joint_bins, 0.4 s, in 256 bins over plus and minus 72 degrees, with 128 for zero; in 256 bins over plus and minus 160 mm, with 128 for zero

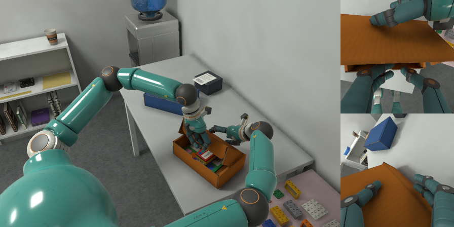R joints 120 50 -80 59 -39 59 -106, 684 -6 99, 7 78 -63, 64 -52 -57, 70, tips 0 -44 146, 12 43 147, -12 43 147. L joints 142 45 -86 88 -74 79 -18, 552 -26 143, 18 -14 -97, -2 -99 14, 13, tips 0 16 146, 12 -14 147, -12 -15 147. Torso joints 304. Base. Camera 32 -522 855, 48 62 -62, 77 -64 -4

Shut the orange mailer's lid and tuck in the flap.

129 129 127 134 122 126 122 139 128 129 128 128 128 128 128 128 128 125 129 126 139 123 123 140 30 128 128 128 128 128 128 128 128 128 128 128 128 128
